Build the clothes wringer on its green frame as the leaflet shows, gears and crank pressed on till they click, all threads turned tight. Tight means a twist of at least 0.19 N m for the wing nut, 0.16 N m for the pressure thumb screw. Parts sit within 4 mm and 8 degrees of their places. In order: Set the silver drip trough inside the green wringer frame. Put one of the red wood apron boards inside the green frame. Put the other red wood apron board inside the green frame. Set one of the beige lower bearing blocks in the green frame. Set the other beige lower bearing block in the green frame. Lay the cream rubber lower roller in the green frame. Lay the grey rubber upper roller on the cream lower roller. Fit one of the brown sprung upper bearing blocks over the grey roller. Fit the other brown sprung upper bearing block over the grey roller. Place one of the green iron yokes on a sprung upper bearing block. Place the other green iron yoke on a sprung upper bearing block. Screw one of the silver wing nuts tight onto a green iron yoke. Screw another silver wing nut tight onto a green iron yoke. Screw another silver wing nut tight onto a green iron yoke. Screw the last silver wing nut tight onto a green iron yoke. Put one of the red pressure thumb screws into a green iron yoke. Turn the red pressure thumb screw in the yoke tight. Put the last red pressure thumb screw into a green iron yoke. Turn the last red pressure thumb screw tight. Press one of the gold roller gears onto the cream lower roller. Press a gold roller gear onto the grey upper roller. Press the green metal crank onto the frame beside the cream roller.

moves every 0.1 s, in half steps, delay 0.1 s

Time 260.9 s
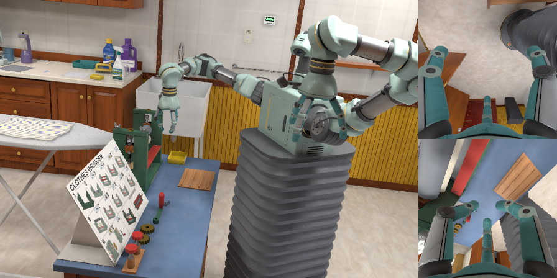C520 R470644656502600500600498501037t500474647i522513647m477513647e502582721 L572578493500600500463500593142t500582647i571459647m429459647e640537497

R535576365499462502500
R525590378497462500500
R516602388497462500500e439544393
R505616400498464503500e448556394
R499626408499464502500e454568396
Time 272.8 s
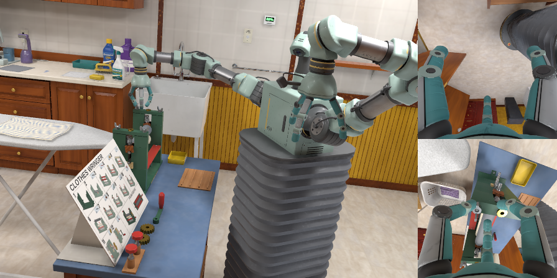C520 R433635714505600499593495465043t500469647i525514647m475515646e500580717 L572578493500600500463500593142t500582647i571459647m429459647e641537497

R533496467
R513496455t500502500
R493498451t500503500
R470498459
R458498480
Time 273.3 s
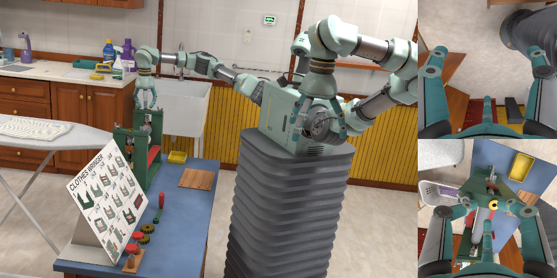C520 R437635708505600499593495464042t500471647i525514647m475515646e504581721 L572578493500600500463500593142t500582647i571459647m429459647e640537497

R457498506
R467498528
R490498545t500497500
R512498548
R533498536t500497501
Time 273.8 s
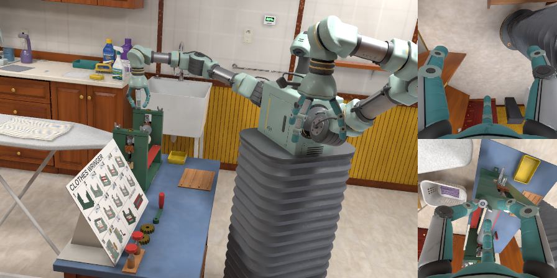C520 R429635711505600499593495465042t500472646i525514647m475515646e497580714 L572579492500600500463500593142t500582647i571459647m429459647e640537497

R546498518
R546496491
R538496471t500502499
R517496456t500503499
R499496450
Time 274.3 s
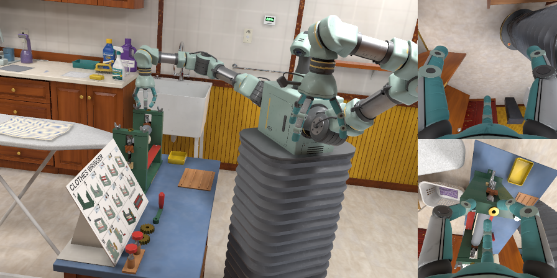C520 R437635712504600499593496464044t500469647i525514647m475515646e504581722 L572578493500600500463500593142t500582647i571459647m429459647e640537497

R474496457t500502499
R461498472t500501500
R468498487
R482498494t500498501
hold
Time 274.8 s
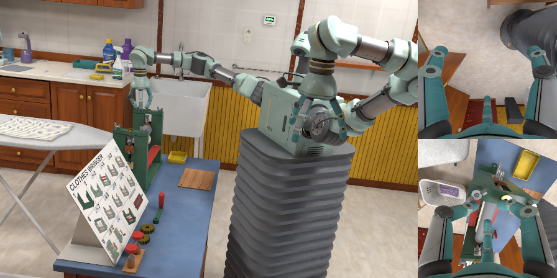C520 R432635705505600499593495465040t500473646i525514647m475515646e499581716 L572579492500600500463500593142t500582647i571459647m429459647e640537497

Rt500497501
hold
hold
hold
R503498500t500499500
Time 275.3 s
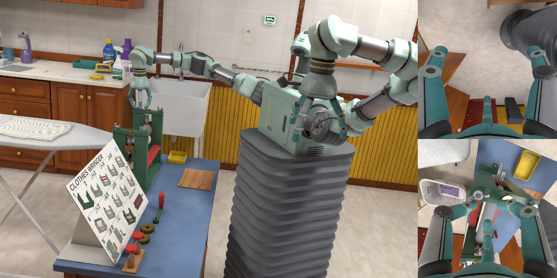C520 R432635706505600499593495465042t500471647i525514647m475515646e499581716 L572578493500600500463500593142t500582647i571459647m429459647e641537497

hold
hold
R497498508
R488500516
R488500523
R495500528t500499500
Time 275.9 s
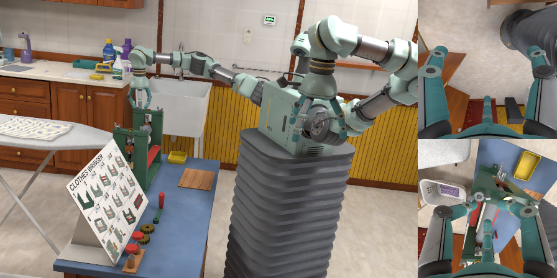C520 R431635707505600499593495465042t500471647i525514647m475515646e498581715 L572578493500600500463500593142t500582647i571459647m429459647e640537497

R504500530
R511498530
R516498529
R519498528
R517500524
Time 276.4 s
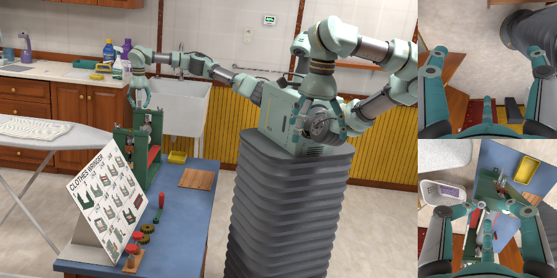C520 R430635710505600498594495466042t500470647i525514647m475515646e498581715 L572579492500600500463500593142t500582647i571459647m429459647e641537497

hold
Rt500503499
hold
Rt500505499
hold
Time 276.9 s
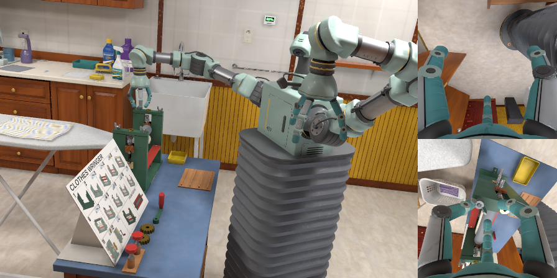C520 R431635711504600498594495468044t500467647i525514647m475515646e499581717 L572579492500600500463500593142t500582647i571459647m429459647e641537497

R504502515t500503499i502502500m498501500
R494500505
R489492495t500503498i502501500
R493474490
R502464467
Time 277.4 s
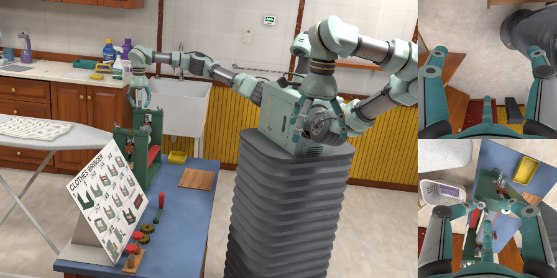C520 R430635711505600498594495466046t500470646i527516647m473516646e498581715 L572578493500600500464500593142t500582647i571459647m429459647e641537497

R513466430502504501500
R523478389t500500501e499482494
R532484358502504501500t500498501e497484490
R537488342
R538490336499504502500
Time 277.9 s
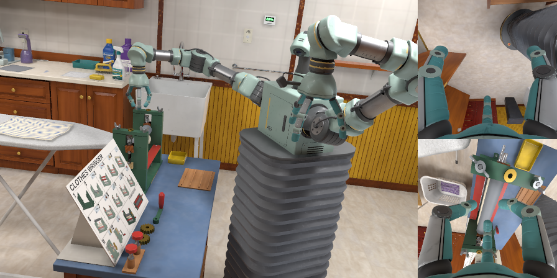C520 R433630692504600500593496464046t500469646i527516647m473516646e498577713 L572578493500600500463500593142t500582647i571459647m429459647e640537497

R540490334
R540490337499504502500
R540490337500504500500
R538490336500504500500
R538492336500504500500
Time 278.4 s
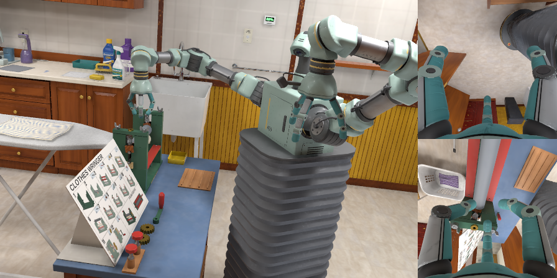C520 R440628657503600500592497461047t500469646i527516647m473516646e492575705 L572578493500600500463500593142t500582647i571459647m429459647e640537497

R539494339
R541506345499504502500
R542522358
R545552378499504502500
R549582400
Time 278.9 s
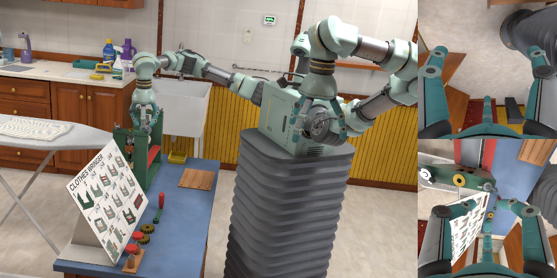C520 R448630623502600500591498459047t500469646i527516647m473516646e484574685 L572579492500600500463500593142t500582647i571459647m429459647e641537497

R546594425499504502500
R537590448
R523564467
R512536487
hold
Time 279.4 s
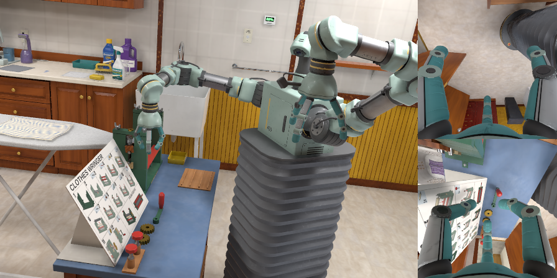C520 R456648609502600500590499457047t500469646i527516647m473516646e479585675 L572579492500600500463500593142t500582647i571459647m429459647e641537497

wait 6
R502498504
hold
hold
R500498503
hold
B502503500
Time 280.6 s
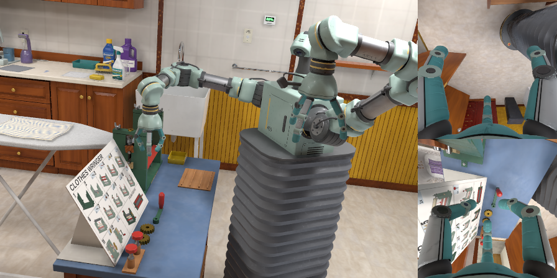C520 R456648609502600500590499457047t500469646i527516647m473516646e479586675 L572579492500600500463500593142t500582647i571459647m429459647e641537497

B506512500
B512525500
B519538500
B524548500
B528555500
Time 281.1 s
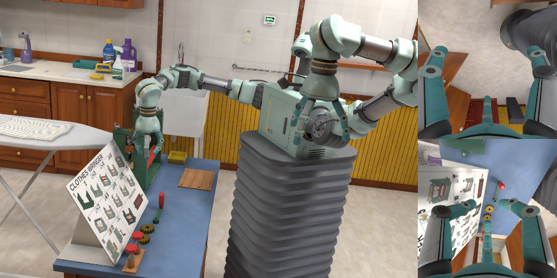C520 R455648598502600499590498457047t500469646i527516647m473516646e478586665 L571578482500600499463501593142t500582647i571459647m429459647e639537487

B529558500
B528556500
B525550500
B520541500
B515530500
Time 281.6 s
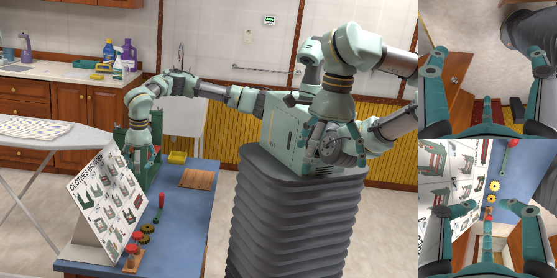C520 R452649564502600501590499457047t500469646i527516647m473516646e476586634 L568579448500600501463499593142t500582647i571459647m429459647e637537457

B508517500
hold
hold
hold
hold
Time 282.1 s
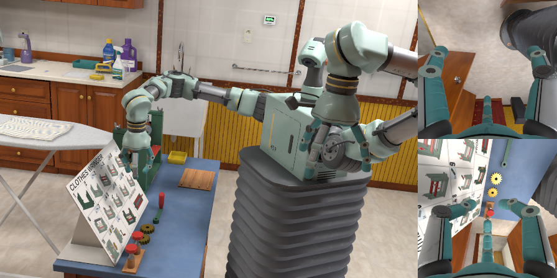C520 R451648559501600500590499457047t500469646i527516647m473516646e475586626 L568578443500600500463500593142t500582647i571459647m429459647e636537448

hold
hold
hold
hold
hold
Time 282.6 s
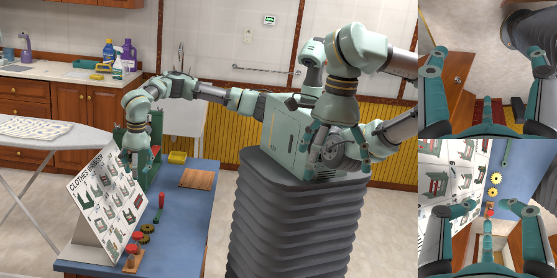C520 R451649558502600500590499457047t500469646i527516647m473516646e475586625 L568579442500600501463500593142t500582647i571459647m429459647e636537447

hold
hold
hold
R503510478
R506524453500502500500
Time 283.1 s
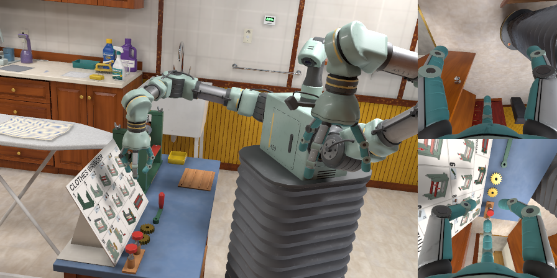C520 R451648559502600500590499457047t500469646i527516647m473516646e475586625 L568578442500600500463500593142t500582647i571459647m429459647e636537447

R512544420
R514556397499504502500
R516566381
R516568374500504503500
R517570372
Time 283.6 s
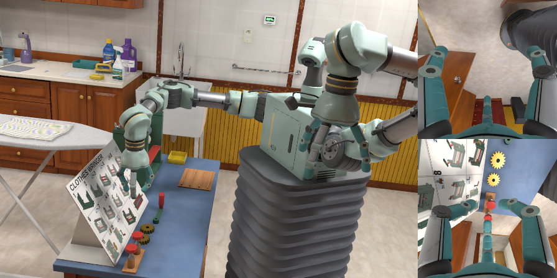C520 R453659539501600500590499456047t500469646i527516647m473516646e473592609 L568579442500600500463500593142t500582647i571459647m429459647e636537447

R516570374500504503500
R515568383499504502500
R513562399
R511558429
R506550460
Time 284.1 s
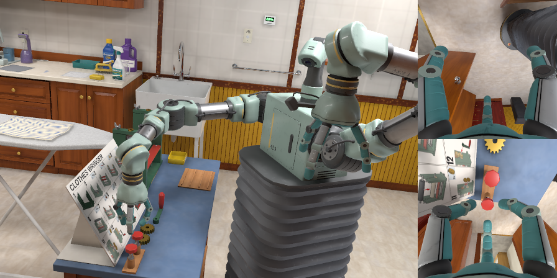C520 R456674513501600501588500453047t500469646i527516647m473516646e477603582 L568579442500600500463500593142t500582647i571459647m429459647e636537447

R505534486
R501514498
hold
hold
hold
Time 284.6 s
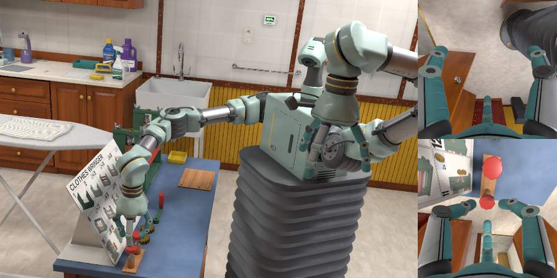C520 R456680510500600500588500453047t500469646i527516647m473516646e480608575 L568578442500600500463500593142t500582647i571459647m429459647e636537447

R503522502499502502500
R503544502499504502500
R502558504
R500550503
R500530503
hold
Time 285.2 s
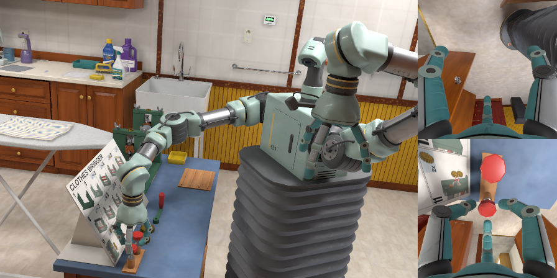C520 R456688510500600500588500452047t500469646i527516647m473516646e481613575 L568579442500600500463500593142t500582647i571459647m429459647e636537447

hold
hold
hold
hold
Rt500504500i495497500m504497500
hold
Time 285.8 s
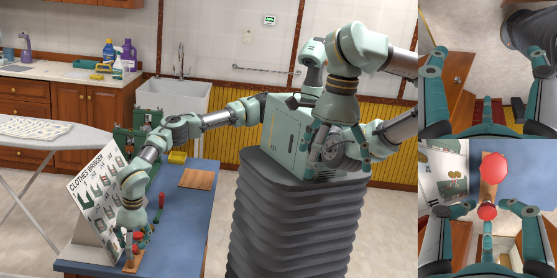C520 R456690510500600500588500452047t500469646i527516647m473516646e481615574 L568579442500600500463500593142t500582647i571459647m429459647e636537447

Rt500505500i495497500
Rt500504500i495497500m504498500
Rt500504500m504498500
Rt500501500i497499499m502499500
Rt500505498i492496496m507496497
Rt500509496i488493494m511494495
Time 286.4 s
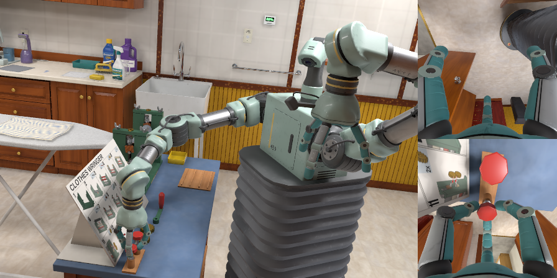C520 R456690510500600500588500452035t500474647i522512647m478513647e481614574 L568579442500600500463500593142t500582647i571459647m429459647e636537447

R502486504m511494495
R502464504
R501442506500498500500
R497430510500494500500
R491428530500478500500
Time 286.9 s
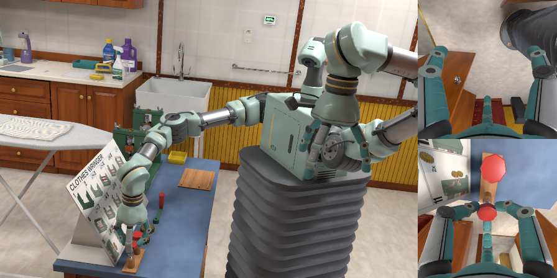C520 R456686510500600500588500452032t500475646i520512646m479512646e480612575 L568579442500600500463500593142t500582647i571459647m429459647e636537447

R478426563500454500500
R470426594500430500500
R469426623500416500500
R474428636498408499500i489493495m511494495
R477428643498406499500t500510496i487492494m513493494
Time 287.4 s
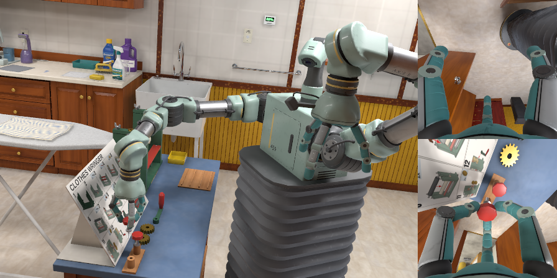C520 R452671523499600500599501485032t500475646i520512646m479512646e475600589 L568579442500600500463500593142t500582647i571459647m429459647e636537447

R479430643500404500500t500511496i486491493m514492493
R479430643500404500500t500512495i485491492m515491492
R478430641500404500500m515491493
R478428641501404498500
R477428643501404498500
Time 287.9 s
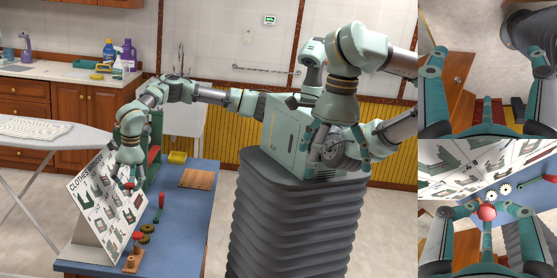C520 R447656553500600499585501552032t500475646i520511646m479512646e474587618 L568579442500600500463500593142t500582647i571459647m429459647e636537447

R477430643500404500500
R477430643500404500500
R477430643500404500500
R478428641502404501500
R478430641502404501500
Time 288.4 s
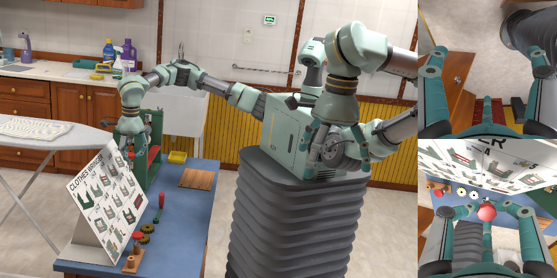C520 R442642583500600499531501595032t500475646i520511646m479512646e481576642 L568578442500600500463500593142t500582647i571459647m429459647e636537447

R478430641502404501500
R478430641500404500500
R479430640500404500500
R479430640501404498500
R480436631503410500500
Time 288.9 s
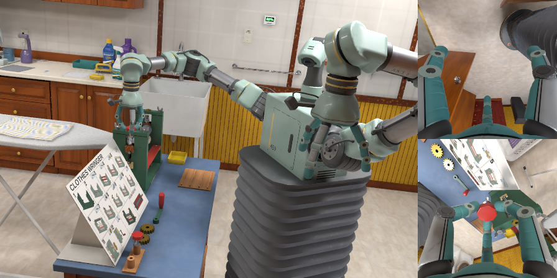C520 R436627613500600499463501593032t500475646i520511646m479512646e492569658 L568578443500600500463500593142t500582647i571459647m429459647e636537447

R483446613502422501500e521488522
R488470582502440501500e511500515
R493498551500462500500
R497514525501480498500
R500514510t500508497i491494496m510494496
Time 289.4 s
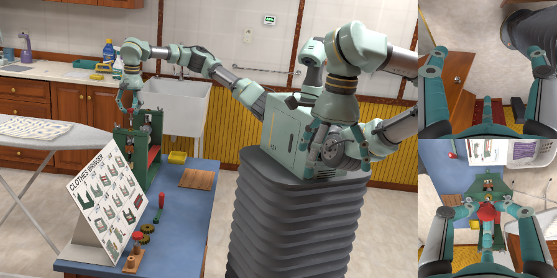C520 R433618636500600500421500562032t500475646i520511646m479512646e497567664 L568578443500600500463500593142t500582647i571459647m429459647e636537447

R503504502502498501500
hold
R504496498
hold
R503498500
